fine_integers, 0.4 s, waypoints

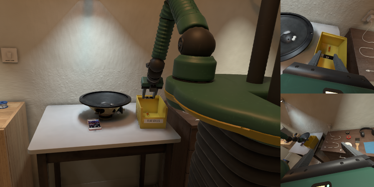R 348 -395 452, 66 53 -53, 53 -83 -16, 110. L 567 249 153, 62 1 -79, 2 -100 0, 49. Base. Camera -612 453 513, 95 -12 -28, -11 -99 5
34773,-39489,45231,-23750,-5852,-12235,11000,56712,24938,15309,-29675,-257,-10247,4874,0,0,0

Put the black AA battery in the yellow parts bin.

34742,-39527,45227,-23743,-5857,-12242,11000,57806,22802,15367,-29630,-73,-10349,3918,4,4,-2
